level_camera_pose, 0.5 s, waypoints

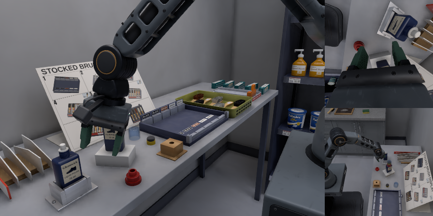R -150 230 465, -27 96 -7, -96 -26 6, 62. Base. Camera 346, -1 30 95, 100 4 0
R463558366473596493404474506062 B500500500

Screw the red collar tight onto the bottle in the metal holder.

R472565369492600497422492438062
